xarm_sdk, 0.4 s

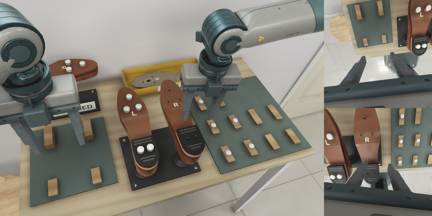R 457 76 213, 0 0 -100, -4 -100 0, 62. L 363 414 276, 0 0 -100, 17 -99 0, 77. Base. Camera 77 268 736, 61 -14 -78, -14 -99 7
right.set_servo_cartesian([456.7, 75.8, 213.1, -179.8, 0.1, -2.2])
right.set_gripper_position(412)
left.set_servo_cartesian([362.6, 413.8, 276.3, 179.9, 0.2, 9.8])
left.set_gripper_position(510)
base.move(0.0, 0.0, 0.0)

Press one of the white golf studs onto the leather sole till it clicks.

right.set_servo_cartesian([526.8, 41.6, 215.2, -179.8, 0.2, -21.7])
right.set_gripper_position(203)
left.set_servo_cartesian([362.3, 414.0, 276.2, 180.0, 0.2, 9.8])
base.move(0.1, 0.0, 0.0)
